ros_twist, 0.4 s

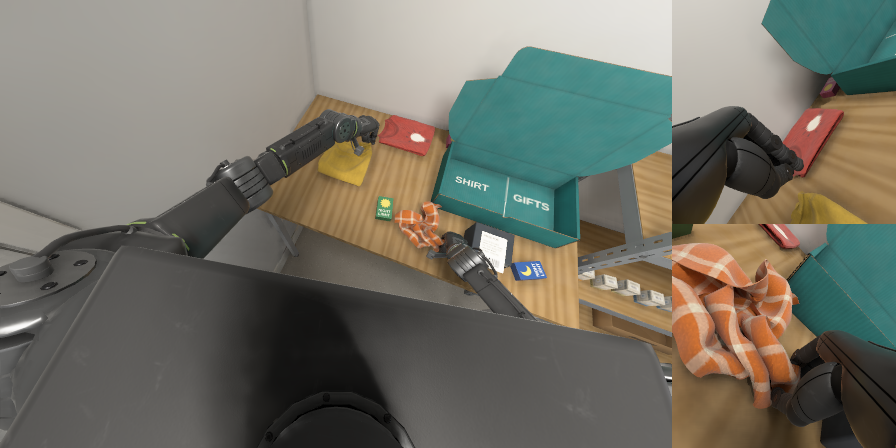R 409 -299 811, 4 -1 -100, 98 -21 4, 0, tips 14 37 100, 17 49 104, 4 51 103, -11 51 102, -23 52 91. L 676 -5 972, 24 -19 -95, -73 61 -31, 0, tips 12 -41 100, 21 -39 105, 4 -43 105, -11 -42 102, -23 -44 92. Base. Camera 112 10 1538, 40 7 -91, 18 -98 0

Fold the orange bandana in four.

right_twist: {linear: {x: 0.006, y: -0.004, z: 0.001}, angular: {x: 0.00, y: 0.00, z: 0.00}}
right_gripper: {position: 0.000}
right_thumb: {thumb_x: 0.001, thumb_y: 0.008, thumb_z: -0.002}
right_index: {index_x: 0.000, index_y: -0.008, index_z: -0.003}
right_middle: {middle_x: 0.000, middle_y: -0.006, middle_z: -0.001}
right_ring: {ring_x: 0.000, ring_y: -0.007, ring_z: 0.000}
right_little: {little_x: 0.000, little_y: -0.007, little_z: 0.001}
left_twist: {linear: {x: 0.000, y: 0.000, z: 0.000}, angular: {x: 0.00, y: 0.00, z: 0.00}}
left_gripper: {position: 0.000}
left_thumb: {thumb_x: 0.000, thumb_y: 0.000, thumb_z: 0.000}
left_index: {index_x: 0.000, index_y: 0.000, index_z: 0.000}
left_middle: {middle_x: 0.000, middle_y: 0.000, middle_z: 0.000}
left_ring: {ring_x: 0.000, ring_y: 0.000, ring_z: 0.000}
left_little: {little_x: 0.000, little_y: 0.000, little_z: 0.000}
cmd_vel: {linear: {x: 0.000, y: 0.000}, angular: {z: 0.000}}
